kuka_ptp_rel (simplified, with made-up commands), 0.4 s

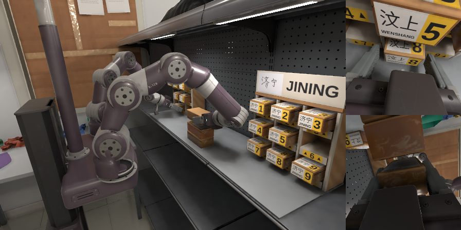R joints 14 22 34 82 -112 -85 -138, 471 -79 125, 1 95 -31, -100 2 2, 73. L joints 32 22 28 101 -50 -36 26, 561 383 51, 85 0 -53, 0 -100 -1, 91. Torso joints 799. Base. Camera 15 -787 423, 38 87 -31, 91 -42 -6

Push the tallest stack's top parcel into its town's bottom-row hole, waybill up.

R: PTP_REL {A1 -4.02, A2 -4.72, A3 -5.45, A4 4.56, A5 2.25, A6 0.09, A7 33.28}
R: GRIP(70.0)
L: PTP_REL {A1 4.97, A2 -8.55, A3 3.20, A4 9.77, A5 -8.69, A6 -10.38, A7 -7.26}
